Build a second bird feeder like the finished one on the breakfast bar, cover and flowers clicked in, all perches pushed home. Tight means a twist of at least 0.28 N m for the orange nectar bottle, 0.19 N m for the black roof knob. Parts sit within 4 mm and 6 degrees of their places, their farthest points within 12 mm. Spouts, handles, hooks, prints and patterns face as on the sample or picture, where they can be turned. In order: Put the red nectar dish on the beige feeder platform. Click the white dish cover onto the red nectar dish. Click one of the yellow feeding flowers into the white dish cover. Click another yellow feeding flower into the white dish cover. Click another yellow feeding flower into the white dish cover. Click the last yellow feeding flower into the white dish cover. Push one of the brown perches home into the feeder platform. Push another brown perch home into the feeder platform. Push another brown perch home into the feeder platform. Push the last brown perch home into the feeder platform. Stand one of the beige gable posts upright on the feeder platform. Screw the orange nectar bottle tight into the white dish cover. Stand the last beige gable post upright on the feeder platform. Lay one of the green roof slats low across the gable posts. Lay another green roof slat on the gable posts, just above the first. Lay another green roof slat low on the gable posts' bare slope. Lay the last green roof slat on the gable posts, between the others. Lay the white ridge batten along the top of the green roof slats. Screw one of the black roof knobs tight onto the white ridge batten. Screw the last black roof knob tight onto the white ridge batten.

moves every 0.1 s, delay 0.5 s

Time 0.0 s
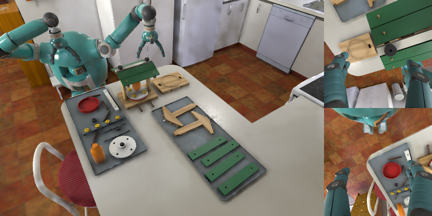C544 R363658506500600500599500514126t500425646i512574647m488574647e298627483 L486653517500600500401500485126t500575645i512426647m488426647e466620584

hold
R500496501e505505497 L500496501e504501501
R500488502499500500500e513508494 L500488502499500500500e509500502
R500479502e514502497 L500479502e513495503
R500474502499500500500e507488504 L499473502499500500500e513490501
R500471503499500500500e501477509 L499470502499500500500e510486500
R500474502499500500500e498476511 L500474502e507485499
R500480500e496480510 L500481501e504483501
R500485498e495483510 L501485499e500478502
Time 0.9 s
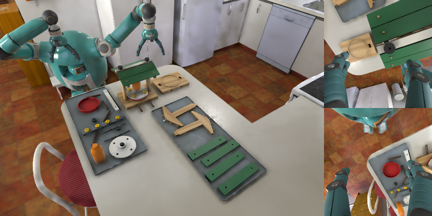C544 R363655507500600499599500514126t500425646i512574647m488574647e301629481 L486650518500600499401500486126t500575645i512426647m488426647e467620585

R501490497501500500500e493486511 L501490497501500500500e495472502
R501498495502500500500e494494507 L501499495502500500500e494478499
R500504496502500500500 L501505496
hold
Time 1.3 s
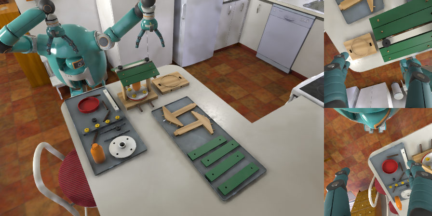C544 R363643508500600498599500514126t500425646i512574647m488574647e303621485 L486637519500600498401500486126t500575645i512426647m488426647e472614585

hold
L500498501
R500499501
R502504497500502500500e498496501
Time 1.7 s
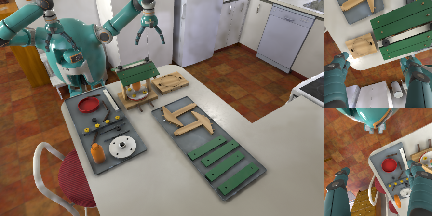C544 R363640506500600500599500514126t500425646i512574647m488574647e300615489 L486634518500600500401500486126t500575645i512426647m488426647e470604586

R506511492500505500500e495493502
R513525485500510500500e496494502
R520540479500514500500e502503499
R523550475500516500500
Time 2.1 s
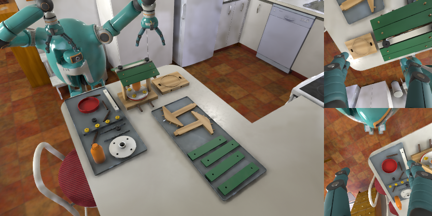C544 R364640506500600500599500514126t500425646i512574647m488574647e300616488 L486635517500600500401500486126t500575645i512426647m488426647e470604585

R524554473500517500500
R525554473499518499500
R524554473499518499500
R524555473499517499500
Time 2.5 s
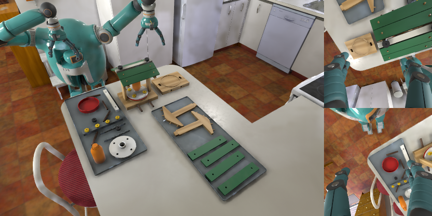C544 R368648501500600500600500503126t500425646i512574647m488574647e299615489 L486635517500600500401500486126t500575645i512426647m488426647e470604585

R525555473499517499500
R523552475499516499500
R520549478499515500500
R514536485499510500500
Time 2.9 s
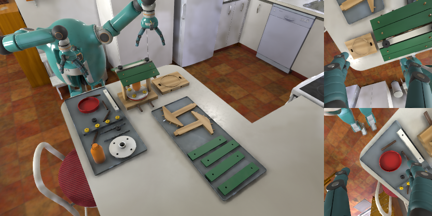C544 R378671490500600500597500478126t500425646i512574647m488574647e304624486 L486635517500600500401500486126t500575645i512426647m488426647e470604585

R507521493499505499500
R502510497
hold
hold
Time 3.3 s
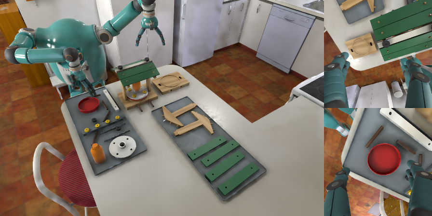C544 R388695478500600500589500454126t500425646i512574647m488574647e313637485 L486635517500600500401500486126t500575645i512426647m488426647e470604585

hold
hold
R500503500
R500508500501500500500
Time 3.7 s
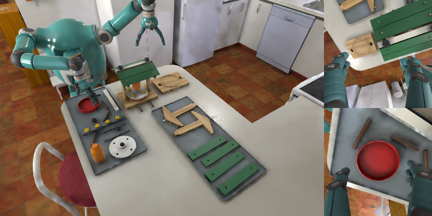C544 R390703475500600499585500448126t500425646i512574647m488574647e317643486 L486635517500600500401500486126t500575645i512426647m488426647e470604585

R500514500
R500518500
R500518500
R500515500
R500510500
R500505500
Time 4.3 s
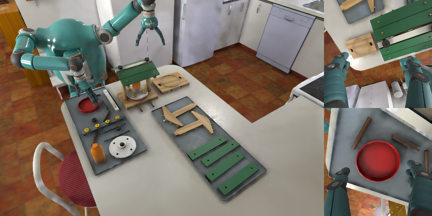C544 R390705475500600500585500448126t500425646i512574647m488574647e317644486 L486635517500600500401500486126t500575645i512426647m488426647e470604585

R500502500
hold
hold
hold
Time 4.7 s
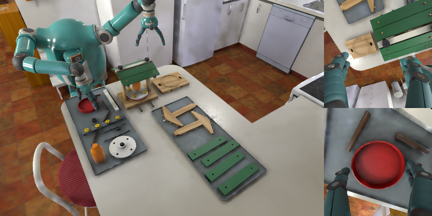C544 R390712475500600500585500448126t500425646i512574647m488574647e317648486 L486635517500600500401500486126t500575645i512426647m488426647e470604585

Rt500508500i500492500m500492500
Rt500512500i500488500m500488500
Rt500511500
Rt500502502i500501501m500500501
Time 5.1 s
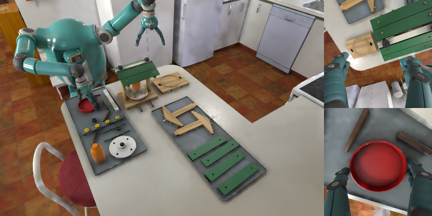C544 R390714475500600500585500448126t500425646i512574647m488574647e317649486 L486635517500600500401500486126t500575645i512426647m488426647e470604585

Rt500510505i500497503m500495504
Rt500517506i500490505m500489505
Ri500488504m500486504
Rt500517503i500486503m500484503
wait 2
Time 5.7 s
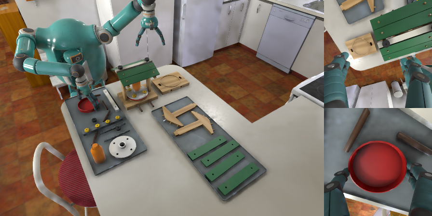C544 R390714475500600500585500448122t500429645i512568646m488569646e317649486 L486635517500600500401500486126t500575645i512426647m488426647e470604585

Rm500486503
R500496499
R499489499
R494477497500502500500
R486464495500505500500
R475454491500508500500
R466449487500510500500
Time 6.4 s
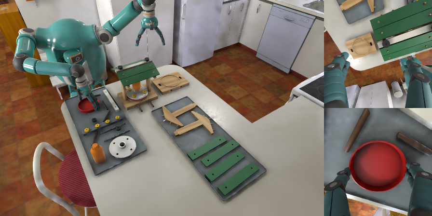C544 R390714475500600500585500448120t500431646i512568648m488568647e317649486 L486635517500600500401500486126t500575645i512426647m488426647e470604585

R460449485501512500500
R459448485501513501500
R459448485500513501500e467470503
R459447485500513501500e468470505
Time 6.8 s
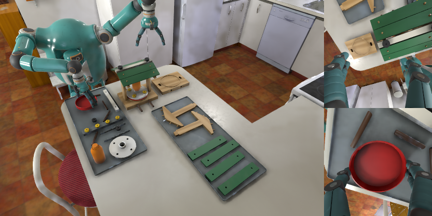C544 R388704474500600500584500445120t500431646i512568648m488568647e314644485 L486635517500600500401500486126t500575645i512426647m488426647e470604585

R459447485500513500500e470473507
R459449484501513500500e473475509
R459447484500512501500e476467514
R460451485500512501500e480466516
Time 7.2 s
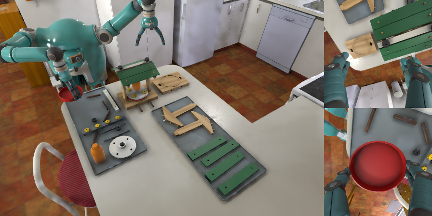C544 R371682468500600500573500432120t500431646i512568648m488568647e299632483 L486635517500600500401500486126t500575645i512426647m488426647e470604585

R467459488500510501500e484470517
R478472492500507500500
R488487495500504501500
hold
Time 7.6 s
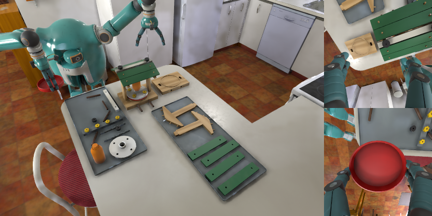C544 R354659462501600500559500419120t500431646i512568648m488568647e286620486 L486635517500600500401500486126t500575645i512426647m488426647e470604585

hold
hold
hold
B500501500
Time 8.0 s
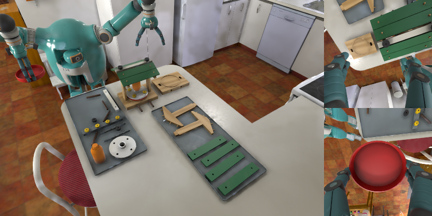C544 R340642457501600500546500411120t500431646i512568648m488568647e279608492 L486635517500600500401500486126t500575645i512426647m488426647e470604585

R500500500 B499503502
B498506504
B497509506
L501500501 B496513507
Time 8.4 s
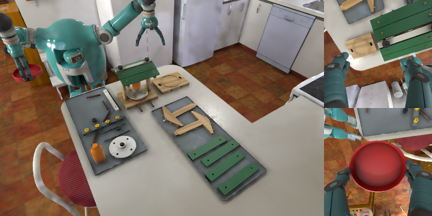C544 R339641456500600501545501411120t500431646i512568648m488568647e279608492 L486635517500600500401500486126t500575645i512426647m488426647e470604585

B495516509
B493520511
B492522512
B492525514
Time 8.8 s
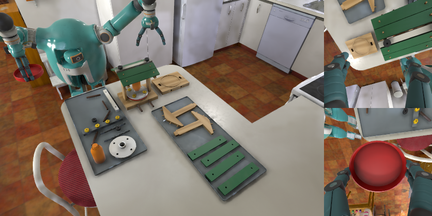C544 R340642457500600501546501411120t500431646i512568648m488568647e281608493 L487635518500600500401500485126t500575645i512426647m488426647e472604586

B491527516
B490529517
B490531517
B489533519
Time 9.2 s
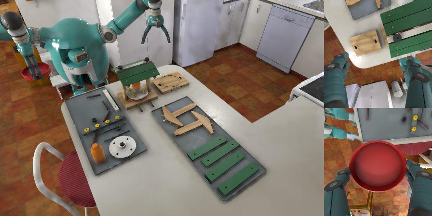C544 R350642460500600501548501412120t500431646i512568648m488568647e289608494 L495635525500600500402500483126t500575645i512426647m488426647e478604592

B488535520
B487537521
B487538521
B487539522
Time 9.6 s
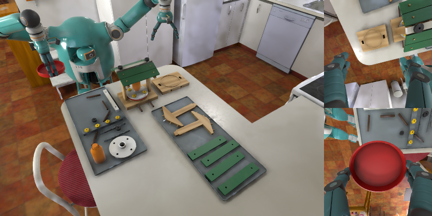C544 R366642466500600501552501415120t500431646i512568648m488568647e304608497 L509635538500600500402500478126t500575645i512426647m488426647e488604604

B487539522
B487539523
B486539523
B487539522
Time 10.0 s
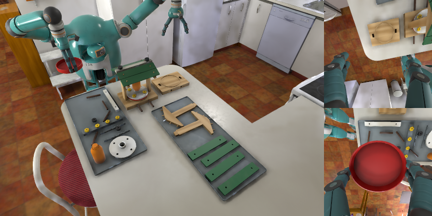C544 R387641475499600501557501418120t500431646i512568648m488568647e323608502 L525635555500600500404500472126t500575645i512426647m488426647e500604620

B487539522
B487538522
B487537521
B488536520
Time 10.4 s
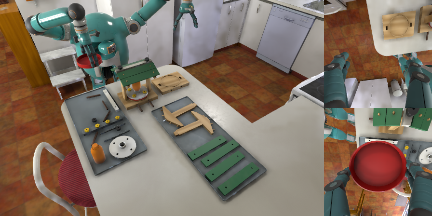C544 R409642486499600501562501422120t500431646i512568648m488568647e344608509 L542635575500600500406500466126t500575645i512426647m488426647e513604639

B489534519
B489532518
Ri500488502m500485503 B490530517
B491527516
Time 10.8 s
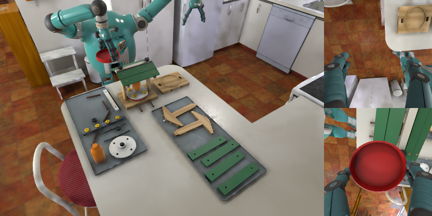C544 R431641499499600500567501426120t500431646i512568648m488568647e364608518 L557635597500600500408500460126t500575645i512426647m488426647e524604658

B491525515
B492523513
B494520511
B495517510
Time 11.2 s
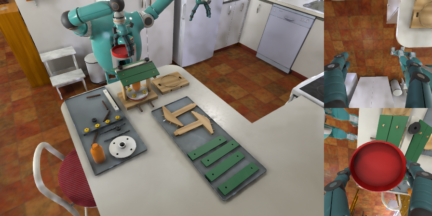C544 R450641511499600500572501430120t500431646i512568648m488568647e382608526 L570635617500600500411500455126t500575645i512426647m488426647e533604676

B495514508
B496510506
B498507504
B499504502
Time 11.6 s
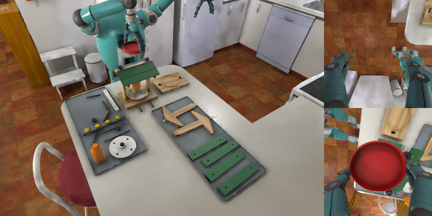C544 R463641522499600500575501433120t500431646i512568647m488568647e394608533 L578635632500600500413500451126t500575645i512426647m488426647e539604689

hold
hold
hold
hold
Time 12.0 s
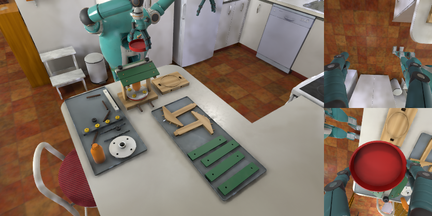C544 R470641528499600500576501435120t500431646i512568647m488568647e401608538 L583635641500600500414500449126t500575645i512426647m488426647e542604697

hold
hold
hold
hold
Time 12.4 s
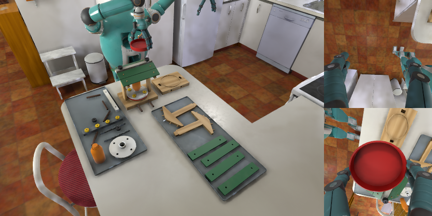C544 R471642528499600500576501436120t500431646i512568647m488568647e402608538 L584635642500600500414500448126t500575645i512426647m488426647e543604698

R507496501
R516493502
R531498504
R543509505
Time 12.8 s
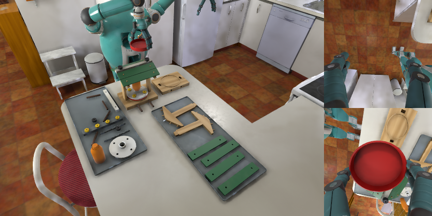C544 R471641528499600500576501436120t500431646i512568647m488568647e402608538 L584635642500600500414500448126t500575645i512426647m488426647e543604698

R548526505
R545539505
R540548504
R536551504
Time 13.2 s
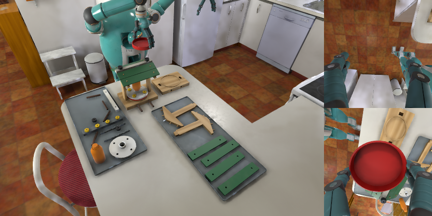C544 R476640529499600501576501435120t500431646i512568647m488568647e406607540 L583635642500600500414500448126t500575645i512426647m488426647e543604698

R533554504499501499500
R530556504
R526558503
R521559502
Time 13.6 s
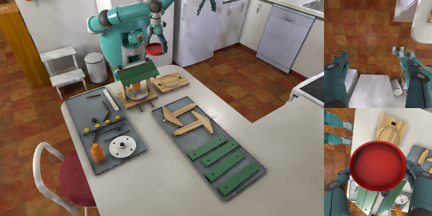C544 R496652531499600501576501436120t500431646i512568647m488569647e424613545 L584635642500600500414500448126t500575645i512426647m488426647e543604698

R517557502
R513551502
R508536501
R503521500
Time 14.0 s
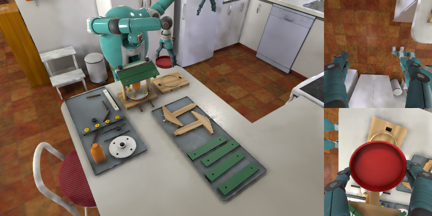C544 R509676532499600500576501435120t500431646i512568647m488569647e437626548 L584635642500600500414500448126t500575645i512426647m488426647e543604698

R501509500
hold
hold
hold
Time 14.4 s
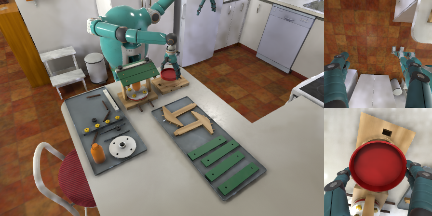C544 R516699533499600500576501435120t500431646i512568647m488568647e444639552 L584635642500600500414500448126t500575645i512426647m488426647e543604698

hold
R500501500
R500504500
R500508501501501500500
R500509501
R500509501
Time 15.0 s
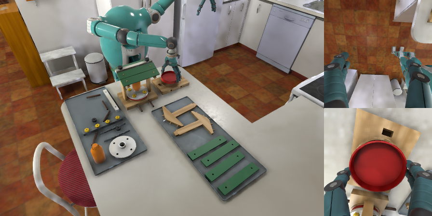C544 R517703533499600500576500435120t500431646i512568647m488568647e445643552 L584635642500600500414500448126t500575645i512426647m488426647e543604698

R500508501
R500505501
R500502500
hold
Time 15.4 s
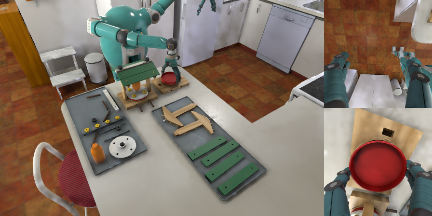C544 R517706533499600501575501434120t500431646i512568647m488568647e445644552 L584635642500600500414500448126t500575645i512426647m488426647e543604698

hold
hold
R500500500t500508502i500494502m500492502
Rt500501500i500500501m500500501
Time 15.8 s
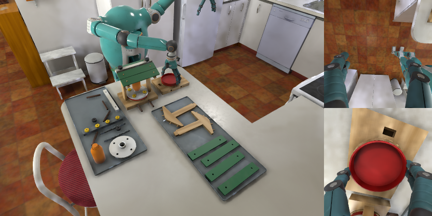C544 R517708534499600501575501434120t500431646i512568647m488568647e445646552 L584635642500600500414500448126t500575645i512426647m488426647e543604698

Rt500499500i500502500m500502500
Rt500498500i500502500m500503500
Rt500497500i500503500m500502500
hold
Rt500498500
Rt500498500i500501500m500501500
R500496500
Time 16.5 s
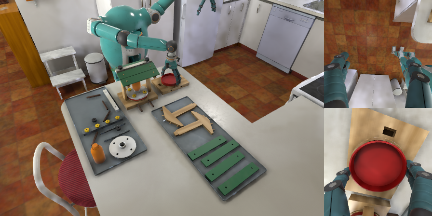C544 R517709534499600501575501434124t500430646i512570647m488571647e445646552 L584635642500600500414500448126t500575645i512426647m488426647e543604698

R500488500
R500482500
R500481500
R500486500
hold
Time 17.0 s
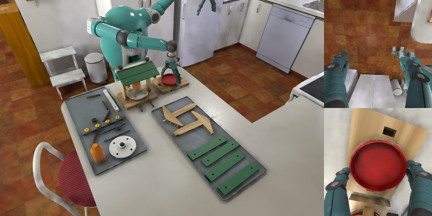C544 R517709534499600501575501434126t500426646i512573647m488573647e445646552 L584635642500600500414500448126t500575645i512426647m488426647e543604698

hold
hold
R496490498500503500500t500508500i500492500m500492500
R492478495500506500500t500512500i500489500m500488500
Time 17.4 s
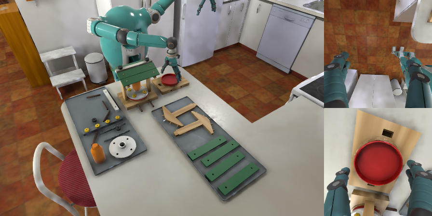C544 R517702534500600501575501434126t500425646i512573647m488574647e445642552 L584635642500600500414500448126t500575645i512426647m488426647e543604698

R486461491500512500500i500490499m500489499
R481448489500517500500t500509499i500490499m500490499
R477441486500520500500t500507499i500490499m500489499e480463492
R475441485500520500500t500506500i500489500m500488500
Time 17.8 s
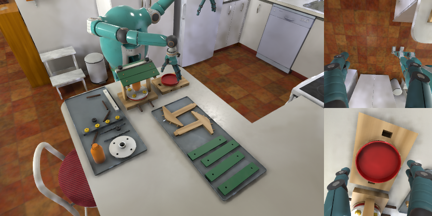C544 R517701534499600501575501434126t500425646i512573647m488574647e445641552 L584635642500600500414500448126t500575645i512426647m488426647e543604698

R473443484500520500500t500506500i500488500m500487500
R471445482500521500500t500507500i500487500m500487500
R467451479500521500500t500508500i500488500m500487500
R462456477500520500500t500508500i500488500m500488500
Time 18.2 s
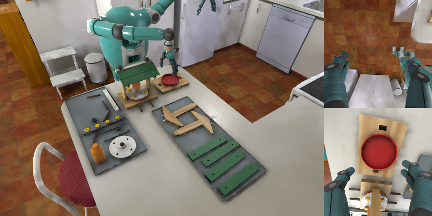C544 R511685530500600500563500423106t500437646i512561647m488560647e439633548 L584635642500600500414500448126t500575645i512426647m488426647e543604698

R457463474500520501500t500508500i500489500m500494500
R453469471500520501500t500509500i500495500m500495500
R449475469500521500500t500509500i500495500m500496500
R446481468500521500500t500510500
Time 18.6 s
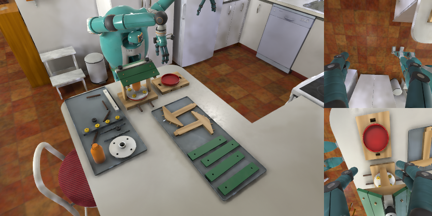C544 R500661524500600500537500407084t500445646i512547647m488546646e430619546 L584635642500600500414500448126t500575645i512426647m488426647e543604698

R445488467500520501500t500501500m500498500
R444493466500520501500t500506499i500493499m500493499
R444498465500520500500t500502500i500499500m500499500
R444501465499520500500t500508499i500496500m500496500
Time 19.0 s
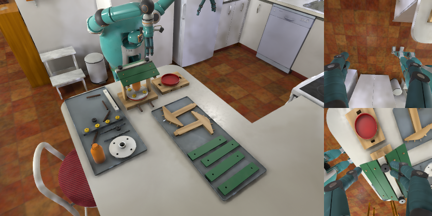C544 R481644513500600500508500400063t500455646i512534647m488536646e418611543 L584635642500600500414500448126t500575645i512426647m488426647e543604698

R444504466499520500500t500503500i500503500m500502500
R444507467500520500500i500502500m500502500e470503497
R445512467500521501500
R447516467500521501500
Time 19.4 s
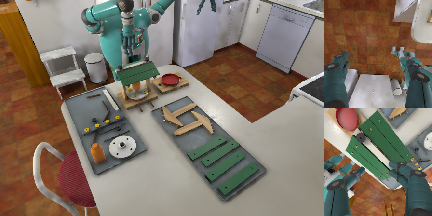C544 R457638499500600501477501403053t500462646i512531646m488532646e401609538 L584635642500600500414500448126t500575645i512426647m488426647e543605698

R451526469500520500500
R456532473499520500500
R460541476499520500500
R464547478500520500500
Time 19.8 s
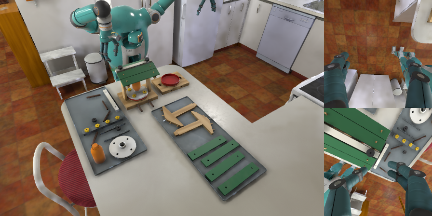C544 R433640484501600500449501414046t500467645i512531646m488530646e387610535 L583635642500600500414500448126t500575645i512426647m488426647e543604698

R467552480500520500500
R471550482500519500500
R479539488500514500500
R487525492499508500500
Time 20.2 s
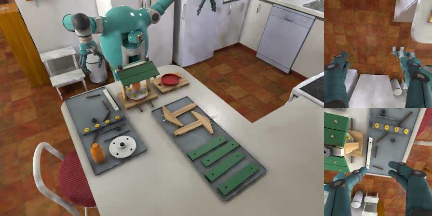C544 R412650471500600500425500434047t500467645i512531646m488532646e377616533 L584635642500600500414500448126t500575645i512426647m488426647e543604698

R495512497499504500500
hold
R501500500
hold
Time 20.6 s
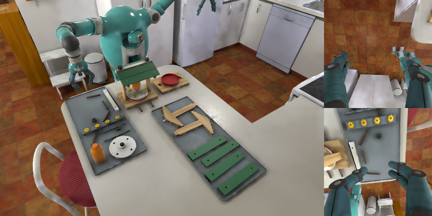C544 R397671463500600501409500459047t500467645i512531646m488532646e369625530 L584635642500600500414500448126t500575645i512426647m488426647e543604698

hold
B503497503
B508491509
B514485516
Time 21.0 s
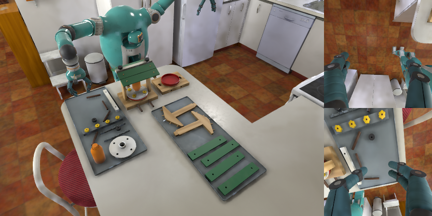C544 R394678461500600500406500467047t500467645i512531646m488532646e367629530 L584635642500600500414500448126t500575645i512426647m488426647e543604698

B520480523
B526475528
B530471533
B532468535
B534467538
